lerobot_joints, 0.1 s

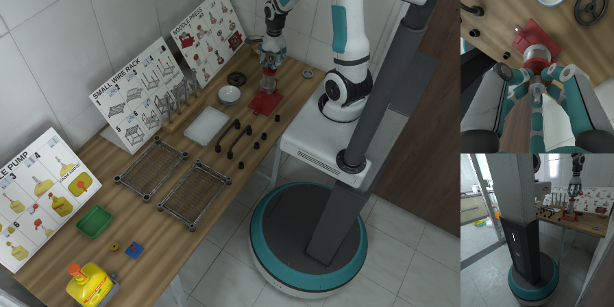R joints 27 17 127 0 35 76, 423 -185 995, 0 0 -100, -22 -98 0, 30, tips 0 -23 146, 22 -7 147, 14 19 146, -13 18 147, -21 -7 146. Torso joints 761. Base. Camera -117 936 2093, 32 -48 -82, -83 -56 1
{"j1.pos": 26.9, "j2.pos": 17.2, "j3.pos": 127.5, "j4.pos": -0.5, "j5.pos": 35.4, "j6.pos": 76.3, "grip.pos": 19, "thumb_x.pos": 0.0, "thumb_y.pos": -22.7, "thumb_z.pos": 146.2, "index_x.pos": 22.0, "index_y.pos": -6.9, "index_z.pos": 146.9, "middle_x.pos": 13.7, "middle_y.pos": 18.7, "middle_z.pos": 146.2, "ring_x.pos": -13.4, "ring_y.pos": 18.2, "ring_z.pos": 146.5, "little_x.pos": -21.4, "little_y.pos": -7.1, "little_z.pos": 146.0, "t1.pos": 761.4, "forward.pos": 0.0, "left.pos": 0.0, "turn_left.pos": 0.0}

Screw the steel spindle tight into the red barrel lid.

{"j1.pos": 27.1, "j2.pos": 17.3, "j3.pos": 127.5, "j4.pos": 0.2, "j5.pos": 35.4, "j6.pos": 49.5, "grip.pos": 19, "thumb_x.pos": 0.0, "thumb_y.pos": -23.4, "thumb_z.pos": 146.5, "index_x.pos": 22.3, "index_y.pos": -6.9, "index_z.pos": 147.0, "middle_x.pos": 13.8, "middle_y.pos": 18.8, "middle_z.pos": 146.2, "ring_x.pos": -13.9, "ring_y.pos": 17.9, "ring_z.pos": 146.9, "little_x.pos": -22.2, "little_y.pos": -7.0, "little_z.pos": 146.5, "t1.pos": 761.4, "forward.pos": 0.1, "left.pos": 0.1, "turn_left.pos": 0.0}
